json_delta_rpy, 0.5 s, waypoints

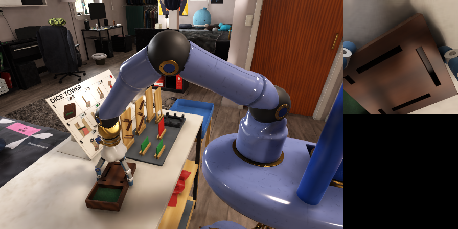R 535 126 18, 0 -1 -100, -74 -67 1, 116, tips 0 -70 149, 50 30 152, -61 34 150. Base. Camera 146 595 594, 30 -82 -49, -94 -34 0

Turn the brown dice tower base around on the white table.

{"arm": {"position": {"x": -2.3, "y": 1.0, "z": 0.7}, "rotation": {"roll": 0.3, "pitch": -0.2, "yaw": -5.8}, "grip": 0.71, "thumb": {"thumb_x": -2.0, "thumb_y": 29.7, "thumb_z": 1.5}, "index": {"index_x": -20.6, "index_y": -9.2, "index_z": -0.5}, "middle": {"middle_x": 35.6, "middle_y": -33.8, "middle_z": -2.3}}}
